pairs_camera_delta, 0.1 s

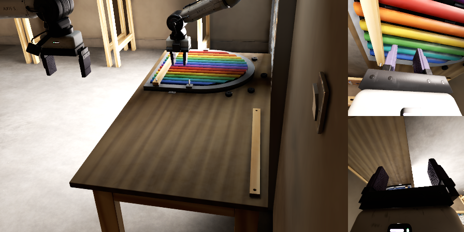R -288 -125 981, 6 86 50, -97 -7 23, 94. L 23 -235 1545, 6 86 51, 97 7 -23, 39. Base. Camera 669, -6 -86 -50

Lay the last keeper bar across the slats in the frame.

R: position x=+0 y=+0 z=+0 | L: position x=+20 y=+24 z=-45 rotation rx=+0.0 ry=-0.4 rz=-0.2 | base forward=+0 left=+0 turn_left=+0.0
